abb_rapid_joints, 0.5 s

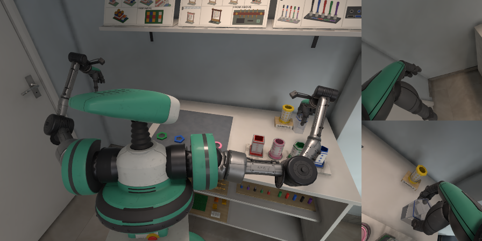R joints 137 106 -85 79 82 -84 -11, 387 -706 192, 0 0 -100, 94 -33 0, 43, tips 15 16 124, 24 73 126, 6 75 125, -10 43 56, -22 42 51. L joints 106 43 -42 73 58 -98 15, 669 327 287, 0 0 -100, -100 0 0, 96, tips 15 12 123, 21 -106 124, 4 -106 125, -13 -107 122, -28 -104 102. Torso joints 114. Base. Camera -386 -146 784, 81 2 -59, -1 -100 -5
T_ROB_R: MoveAbsJ [136.7,105.7,-85.2,78.7,81.8,-83.6,-10.7], vmax, fine, tool0;
T_ROB_R: g_MoveTo 42.5;
T_ROB_R: Set_thumb [14.9,16.3,124.5];
T_ROB_R: Set_index [23.6,72.8,125.8];
T_ROB_R: Set_middle [6.1,74.8,125.2];
T_ROB_R: Set_ring [-10.2,42.7,56.1];
T_ROB_R: Set_little [-21.8,41.5,51.1];
T_ROB_L: MoveAbsJ [105.6,43.1,-42.0,72.8,58.0,-97.9,15.5], vmax, fine, tool0;
T_ROB_L: g_MoveTo 96.0;
T_ROB_L: Set_thumb [15.1,12.0,123.1];
T_ROB_L: Set_index [21.1,-105.7,124.2];
T_ROB_L: Set_middle [4.0,-106.2,125.3];
T_ROB_L: Set_ring [-12.5,-106.9,121.6];
T_ROB_L: Set_little [-28.1,-104.4,102.2];
Set_torso [114.2];
Set_base [0.0,0.0,0.0];

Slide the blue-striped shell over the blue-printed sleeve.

T_ROB_R: MoveAbsJ [140.2,107.7,-80.6,72.8,79.5,-89.7,-19.9], vmax, fine, tool0;
T_ROB_R: g_MoveTo 27.2;
T_ROB_R: Set_thumb [15.9,30.3,122.5];
T_ROB_R: Set_index [22.3,65.6,124.6];
T_ROB_R: Set_middle [5.9,67.8,123.6];
T_ROB_R: Set_ring [-10.3,42.8,55.9];
T_ROB_R: Set_little [-22.0,41.5,51.0];
